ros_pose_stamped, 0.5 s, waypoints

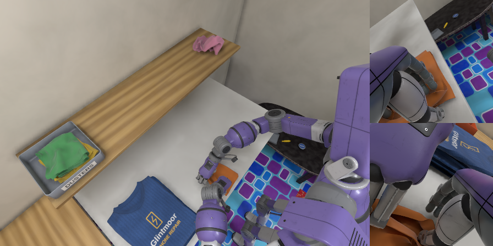R 425 126 810, -6 6 -100, 6 100 5, 31, tips 15 24 124, 21 70 125, 4 70 125, -12 70 122. L 327 123 811, -5 0 -100, -2 100 0, 30, tips 15 -24 124, 21 -69 125, 4 -70 125, -12 -70 122. Base. Camera 305 451 1826, 36 -42 -83, -76 -65 0
right_pose: {position: {x: 0.4249, y: 0.1257, z: 0.8101}, orientation: {x: -0.027, y: -0.999, z: -0.028, w: 0.029}}
right_gripper: {position: 0.0307}
right_thumb: {thumb_x: 0.0150, thumb_y: 0.0239, thumb_z: 0.1242}
right_index: {index_x: 0.0211, index_y: 0.0698, index_z: 0.1251}
right_middle: {middle_x: 0.0044, middle_y: 0.0695, middle_z: 0.1251}
right_ring: {ring_x: -0.0124, ring_y: 0.0696, ring_z: 0.1219}
left_pose: {position: {x: 0.3275, y: 0.1231, z: 0.8106}, orientation: {x: 0.011, y: -1.000, z: 0.000, w: 0.026}}
left_gripper: {position: 0.0303}
left_thumb: {thumb_x: 0.0154, thumb_y: -0.0241, thumb_z: 0.1241}
left_index: {index_x: 0.0210, index_y: -0.0692, index_z: 0.1252}
left_middle: {middle_x: 0.0038, middle_y: -0.0695, middle_z: 0.1254}
left_ring: {ring_x: -0.0125, ring_y: -0.0700, ring_z: 0.1218}
base: {forward: 0.0000, left: 0.0000, turn_left: 0.000}

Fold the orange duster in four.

right_pose: {position: {x: 0.4264, y: 0.1463, z: 0.8246}, orientation: {x: -0.028, y: -0.999, z: -0.037, w: 0.027}}
right_gripper: {position: 0.0306}
right_thumb: {thumb_x: 0.0151, thumb_y: 0.0234, thumb_z: 0.1246}
right_index: {index_x: 0.0210, index_y: 0.0701, index_z: 0.1253}
right_middle: {middle_x: 0.0043, middle_y: 0.0698, middle_z: 0.1253}
right_ring: {ring_x: -0.0122, ring_y: 0.0688, ring_z: 0.1219}
left_pose: {position: {x: 0.3258, y: 0.1436, z: 0.8251}, orientation: {x: 0.012, y: -1.000, z: -0.009, w: 0.025}}
left_gripper: {position: 0.0301}
left_thumb: {thumb_x: 0.0152, thumb_y: -0.0236, thumb_z: 0.1244}
left_index: {index_x: 0.0211, index_y: -0.0700, index_z: 0.1254}
left_middle: {middle_x: 0.0037, middle_y: -0.0697, middle_z: 0.1255}
left_ring: {ring_x: -0.0124, ring_y: -0.0704, ring_z: 0.1218}
base: {forward: 0.0001, left: -0.0001, turn_left: 0.000}
